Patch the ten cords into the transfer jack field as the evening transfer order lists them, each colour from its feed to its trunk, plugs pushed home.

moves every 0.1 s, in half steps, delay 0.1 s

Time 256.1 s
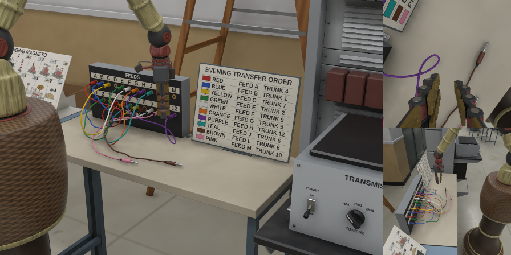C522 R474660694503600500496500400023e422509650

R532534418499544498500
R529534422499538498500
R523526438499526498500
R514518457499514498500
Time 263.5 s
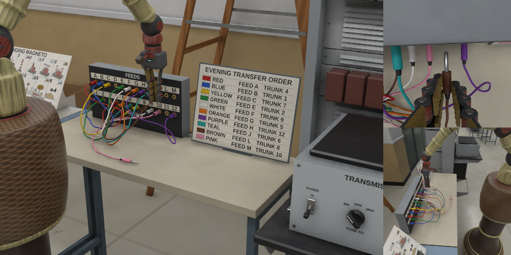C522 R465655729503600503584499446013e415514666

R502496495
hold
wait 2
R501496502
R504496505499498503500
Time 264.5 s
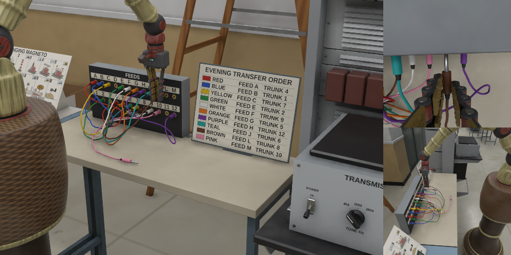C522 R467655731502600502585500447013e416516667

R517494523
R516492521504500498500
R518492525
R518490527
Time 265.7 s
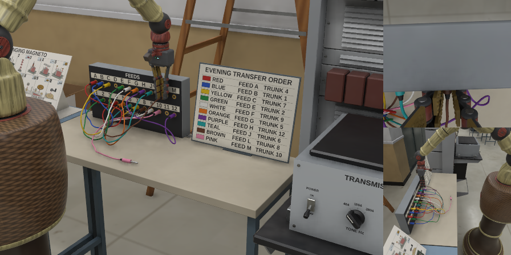C522 R471655737501600502584500447012e418521671

R498494496500500500500
hold
hold
hold
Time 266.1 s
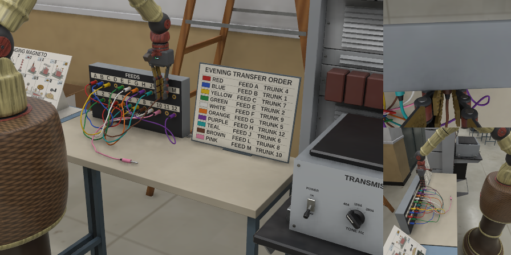C522 R471655737502600502584499446012e418521670

R498496496500498500510
hold
hold
hold
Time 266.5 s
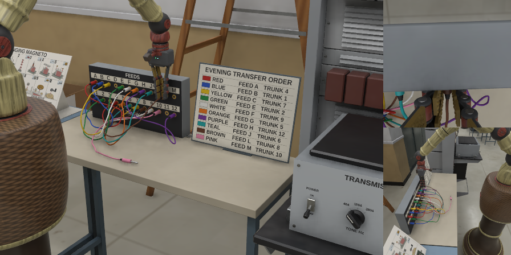C522 R471655737502600502585499447014e418521670

R500496496
hold
R499492494
R499482492
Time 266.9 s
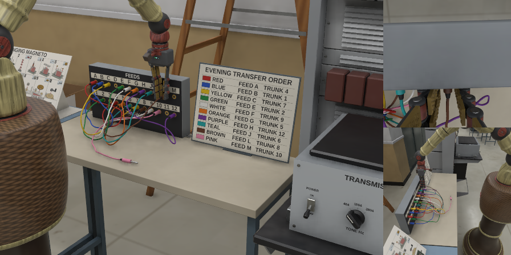C522 R471655737502600502585499447023e418521670

R493468484502504499500
R486458469502512499500
R479462452500522500500
R474474441500532500500
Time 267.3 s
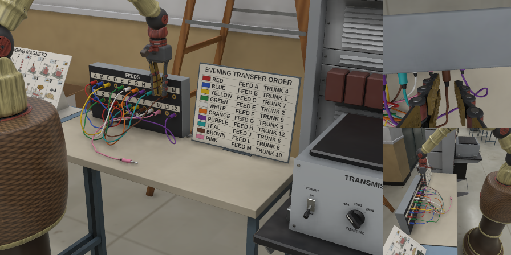C522 R469649733502600502582499442023e416515667

R471488434500542500500
R470496432501548502500
R473496433499550503500
R473498433498550501500
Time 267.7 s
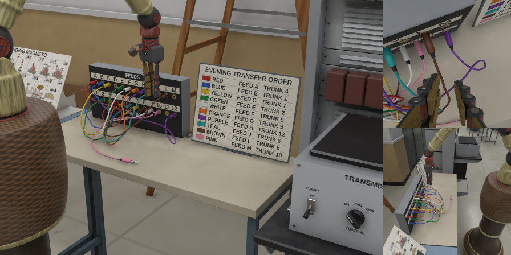C522 R463647721503600503561500421023e412507660

R474500435498550501500
R471508434500548500500
R473516433500548500500
R472528431498550501500
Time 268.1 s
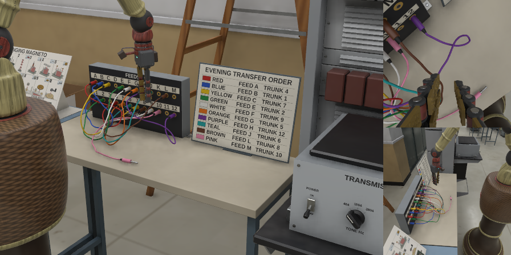C522 R457649708503600502530501405023e409501654

R473532433498550501500
R471534434500550500500
R473534433499550498500
R472536431499550498500
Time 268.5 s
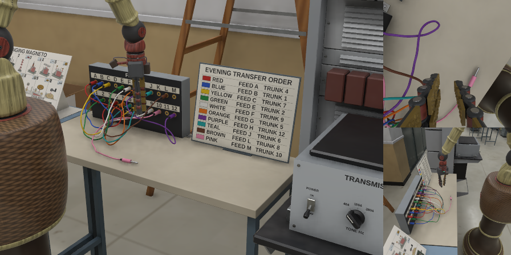C522 R451656695503600501495501400023e409500651

R471534434500546500500
R471536434500542500500
R476532441500534500500
R482524453500522500500
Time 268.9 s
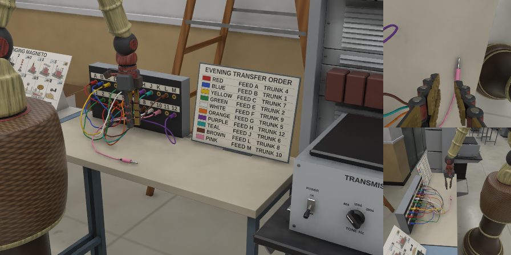C522 R445664682504600499464501407023e409501648

R487514471500512500500
hold
hold
hold
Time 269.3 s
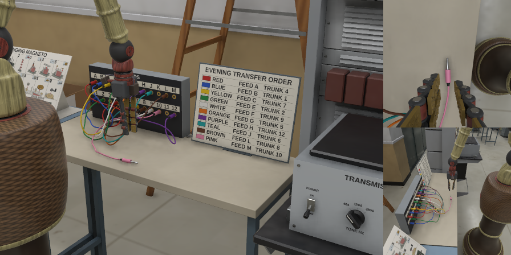C522 R443667677504600499457501410023e410503647

hold
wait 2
R497510497
R491528500
R484556503498500501500
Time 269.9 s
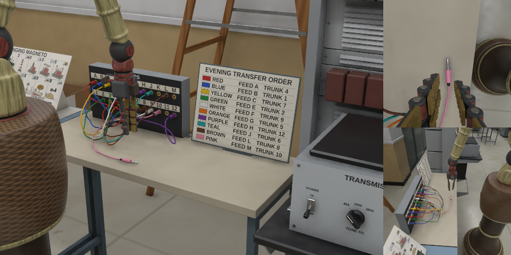C522 R443668678504600499457501410023e410503648

R481574506
R478584505
R480582504
R486570502
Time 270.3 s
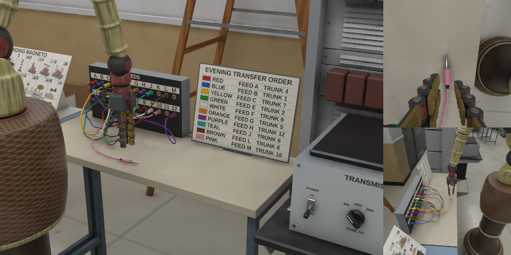C522 R440682679503600498457499410023e414514655

R491556500
R497536497
R501520497502502499500
hold
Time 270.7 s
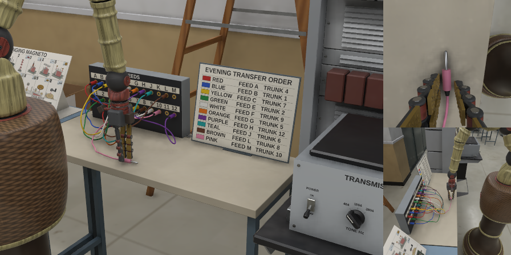C522 R438695680503600498457499410023e417525660

Re509502516
hold
hold
hold
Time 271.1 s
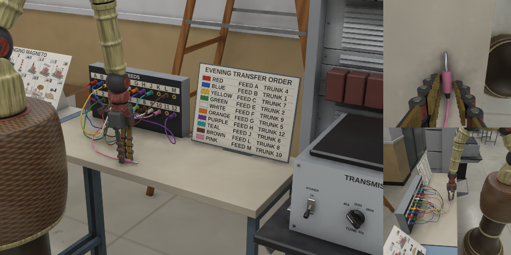C522 R438696680503600498456500410023e417525661

hold
hold
R498498496
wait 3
R499498498500500500478
R499500498
hold
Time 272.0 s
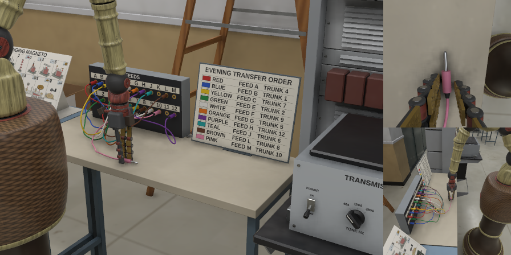C522 R438696680503600498456500410023e417526661

hold
hold
hold
hold
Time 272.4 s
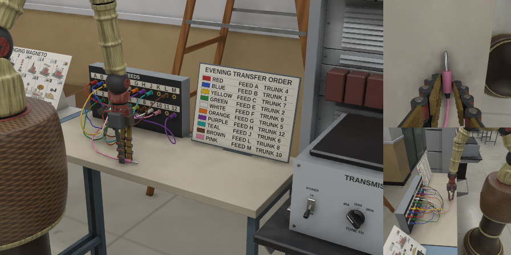C522 R438696680503600498456500410016e417526661

hold
R499490498
R499480498
R503454501500496500500
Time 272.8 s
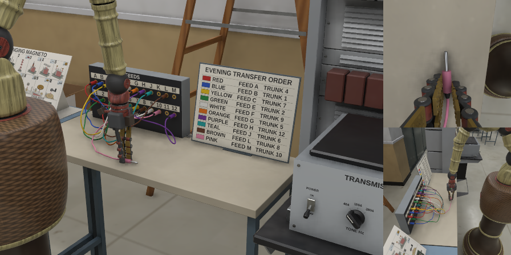C522 R437696680503600498456500410013e417526661

R504430505500490500500
R510404513500484500500
R514392518500478500500
R522388525498472501500
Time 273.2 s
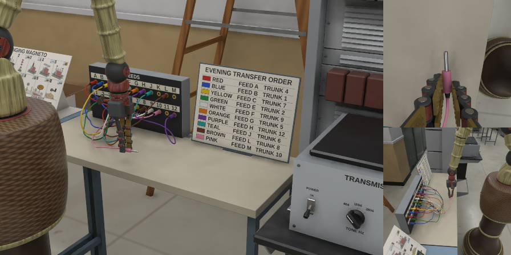C522 R438683681504600499462500408013e414515657

R525398528498466501500
R531418535499460503500
R534440538499454503500
R538456542500450500500
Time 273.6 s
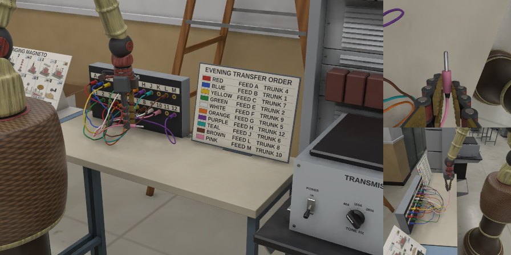C522 R443663687504600499484500401013e408502651

R539462544500448500500
R537464545500448500500
R536464543500448500500
R536466541502448499500
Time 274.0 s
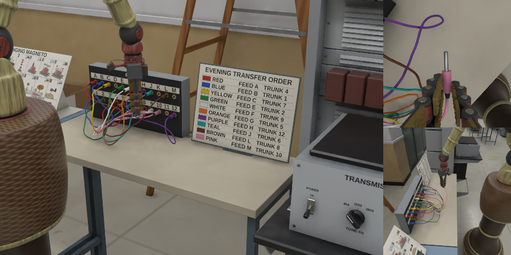C522 R451656696504600500520499402013e409500652

R536466543503448501500
R536470543503450501500
R538476542500450500500
R539482544502448499500
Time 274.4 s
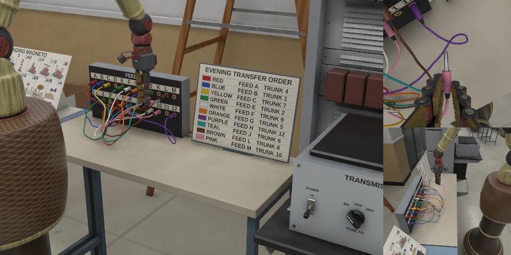C522 R458650705503600502553500416013e410501653

R537490545502450499500
R541502548502458499500
R541512548500468500500
R534526542500480500500
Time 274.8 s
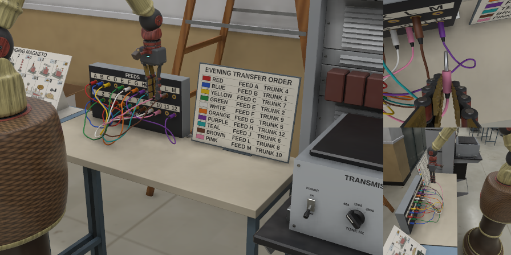C522 R466648715503600503579499438013e414505657

R525532533
R515526520
R508514509
R503504501
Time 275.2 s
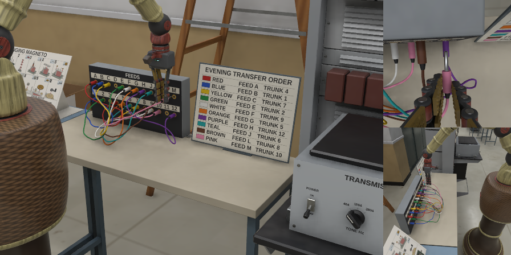C522 R472654723502600502584499446013e419514663

hold
hold
hold
hold
